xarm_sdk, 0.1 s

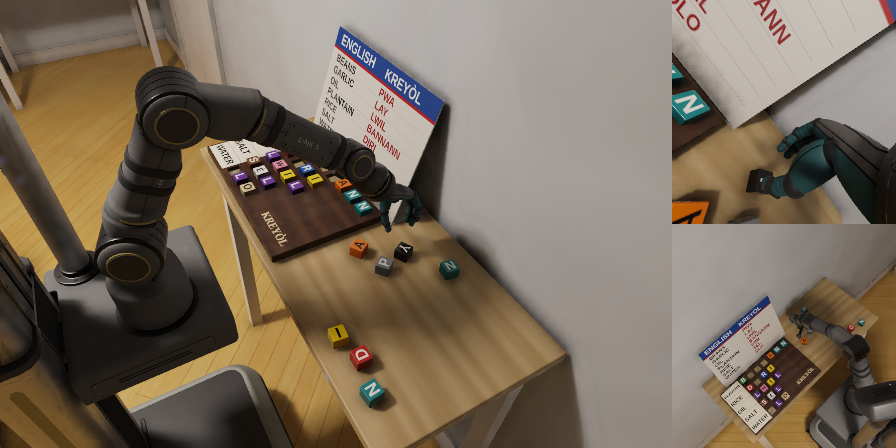R 548 -68 76, 1 -15 -99, 100 1 0, 37, tips 13 15 105, 18 64 106, 3 64 106. Base. Camera 101 -632 755, 34 64 -69, 88 -47 0
arm.set_servo_cartesian([547.5, -68.3, 76.0, 179.8, 8.7, 90.8])
arm.set_gripper_position(389)
arm.move_thumb(13.0, 14.6, 104.7)
arm.move_index(17.9, 63.7, 105.6)
arm.move_middle(3.3, 64.4, 105.6)
base.move(0.0, 0.0, 0.0)

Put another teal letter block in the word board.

arm.set_servo_cartesian([573.4, -123.2, 74.6, 179.4, 6.0, 89.5])
arm.set_gripper_position(392)
arm.move_thumb(12.8, 14.5, 104.2)
arm.move_index(17.9, 63.9, 105.7)
arm.move_middle(3.3, 63.6, 105.5)
base.move(0.0, -0.1, 0.0)
